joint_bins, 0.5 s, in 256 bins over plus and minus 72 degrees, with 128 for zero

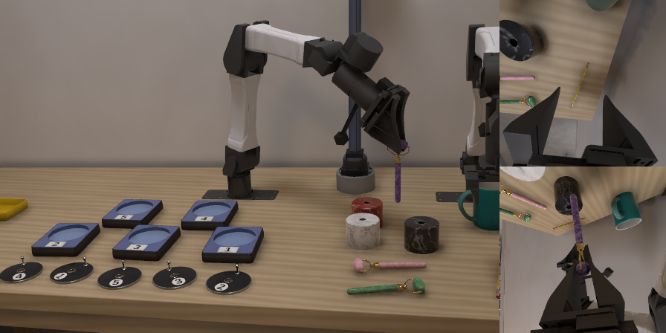R joints 58 9 90 28 83 -6, 305 114 203, 32 73 -60, -92 40 -2, 19. L joints 1 25 73 82 92 -1, 399 299 128, 1 3 -100, 4 100 3, 75. Camera 1568 129 586, -92 -24 -31, -23 97 -8

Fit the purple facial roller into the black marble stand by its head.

130 149 106 129 140 136 32 128 128 128 128 128 128 255
